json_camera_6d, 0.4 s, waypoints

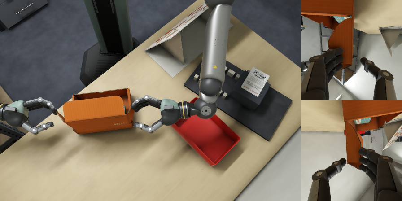R -350 61 870, 98 13 13, 8 -93 35, 32, tips 0 -23 142, 23 26 145, 0 26 145, -23 26 145. L -46 54 867, -98 13 15, 7 93 -35, 43, tips 0 31 145, 23 -30 146, 0 -30 146, -23 -31 146. Base. Camera 1838, -1 -35 -94
{"right": {"position": [-0.350, 0.061, 0.870], "rotation": [-0.163, 0.330, 0.930, 0.082, -0.935, 0.346], "gripper": 0.032, "thumb": [0.000, -0.023, 0.142], "index": [0.023, 0.026, 0.145], "middle": [0.000, 0.026, 0.145], "ring": [-0.023, 0.026, 0.145]}, "left": {"position": [-0.046, 0.054, 0.867], "rotation": [0.188, 0.337, 0.923, 0.068, 0.933, -0.355], "gripper": 0.043, "thumb": [0.000, 0.031, 0.145], "index": [0.023, -0.030, 0.146], "middle": [0.000, -0.030, 0.146], "ring": [-0.023, -0.031, 0.146]}, "base": [0.000, 0.000, 0.000]}

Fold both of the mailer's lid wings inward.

{"right": {"position": [-0.324, 0.050, 0.876], "rotation": [-0.164, 0.348, 0.923, -0.044, -0.937, 0.346], "gripper": 0.040, "thumb": [0.000, -0.030, 0.144], "index": [0.023, 0.028, 0.147], "middle": [0.000, 0.028, 0.146], "ring": [-0.023, 0.028, 0.146]}, "left": {"position": [-0.072, 0.044, 0.873], "rotation": [0.185, 0.357, 0.916, -0.056, 0.934, -0.353], "gripper": 0.014, "thumb": [0.000, 0.013, 0.139], "index": [0.023, -0.020, 0.144], "middle": [0.000, -0.019, 0.144], "ring": [-0.023, -0.020, 0.145]}, "base": [0.000, 0.000, 0.000]}
